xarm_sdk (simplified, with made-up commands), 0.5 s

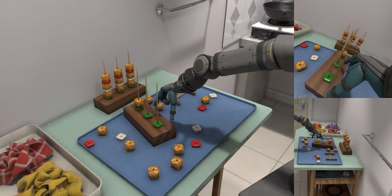R 472 233 94, 0 36 -93, 100 0 0, 59, tips 13 -10 103, 13 87 104, 5 36 63. Base. Camera -141 634 578, 75 -42 -51, -51 -86 -5
arm.set_servo_cartesian([471.6, 232.5, 94.5, 179.9, -21.3, 89.8])
arm.set_gripper_position(624)
arm.move_thumb(12.6, -9.8, 103.1)
arm.move_index(13.3, 87.4, 104.4)
arm.move_middle(5.3, 36.4, 62.6)
base.move(0.0, 0.0, 0.0)

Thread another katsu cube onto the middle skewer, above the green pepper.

arm.set_servo_cartesian([488.8, 147.5, 107.3, 180.9, -28.1, 87.0])
arm.set_gripper_position(336)
arm.move_thumb(12.7, 10.9, 104.3)
arm.move_index(12.6, 70.9, 105.2)
arm.move_middle(5.3, 36.4, 62.7)
base.move(0.1, -0.2, 0.0)
